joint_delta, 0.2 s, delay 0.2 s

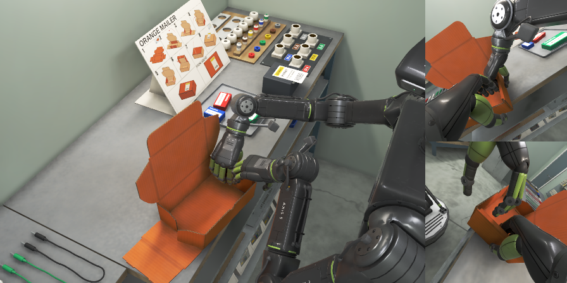R joints 46 31 -45 85 82 -79 -56, 482 -115 847, 0 1 -100, -1 100 1, 4, tips 16 39 124, 21 60 126, 4 56 124, -12 56 121, -28 62 109. L joints 31 3 -62 119 -7 -98 60, 396 -85 908, 16 -19 -97, -98 9 -18, 56, tips 15 -11 125, 20 -82 126, 4 -82 125, -13 -83 122, -27 -85 110. Torso joints 425. Base. Camera 119 696 1797, 34 -66 -67, -89 -46 0

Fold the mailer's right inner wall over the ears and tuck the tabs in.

R500500499498498501498496t498509497i499493498m500496498r499500500l501500500 L549453474451503391491500t500500500i500500500m500500500r500499500l500500500 T499 B500500500
